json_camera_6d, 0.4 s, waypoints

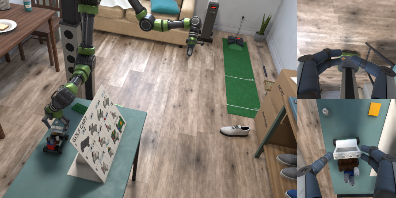R -484 151 1376, -9 76 65, 99 13 -2, 67, tips 0 -42 143, 12 42 144, -12 41 144. L 288 -303 1857, -10 76 64, -20 62 -76, 20, tips 0 19 129, 12 -18 131, -12 -18 131. Base. Camera 1142, 10 -76 -64
{"right": {"position": [-0.484, 0.151, 1.376], "rotation": [0.094, -0.639, 0.764, 0.992, 0.127, -0.016], "gripper": 0.067, "thumb": [0.000, -0.042, 0.143], "index": [0.012, 0.042, 0.144], "middle": [-0.012, 0.041, 0.144]}, "left": {"position": [0.288, -0.303, 1.857], "rotation": [0.974, 0.206, -0.092, -0.203, 0.617, -0.760], "gripper": 0.020, "thumb": [0.000, 0.019, 0.129], "index": [0.012, -0.018, 0.131], "middle": [-0.012, -0.018, 0.131]}, "base": [0.000, 0.000, 0.000]}

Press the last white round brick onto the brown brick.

{"right": {"position": [-0.482, 0.137, 1.363], "rotation": [0.094, -0.639, 0.763, 0.992, 0.127, -0.016], "gripper": 0.068, "thumb": [0.000, -0.043, 0.143], "index": [0.012, 0.042, 0.144], "middle": [-0.012, 0.042, 0.144]}, "left": {"position": [0.288, -0.303, 1.857], "rotation": [0.974, 0.207, -0.092, -0.203, 0.617, -0.760], "gripper": 0.021, "thumb": [0.000, 0.019, 0.129], "index": [0.012, -0.018, 0.131], "middle": [-0.012, -0.018, 0.131]}, "base": [0.000, 0.000, 0.000]}
